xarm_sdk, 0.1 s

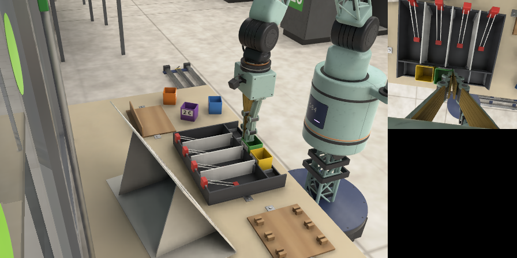R 614 251 76, 0 0 -100, 0 -100 0, 2. Camera 1158 1164 754, -30 -79 -53, -94 35 1
arm.set_servo_cartesian([613.9, 250.9, 75.9, -179.9, 0.2, -0.2])
arm.set_gripper_position(7)

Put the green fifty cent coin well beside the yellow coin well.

arm.set_servo_cartesian([613.9, 250.8, 66.6, -179.9, -0.1, -0.2])
arm.set_gripper_position(0)
